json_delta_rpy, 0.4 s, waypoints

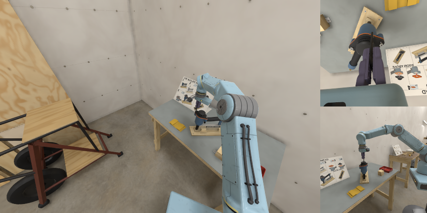R 684 168 1099, -1 0 -100, 48 88 0, 4. Camera 21 214 1583, 73 27 -63, 34 -94 0

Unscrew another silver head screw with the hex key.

{"arm": {"position": {"x": -25.6, "y": -22.2, "z": 0.6}, "rotation": {"roll": -0.3, "pitch": -0.3, "yaw": -42.9}, "grip": 0.00}}
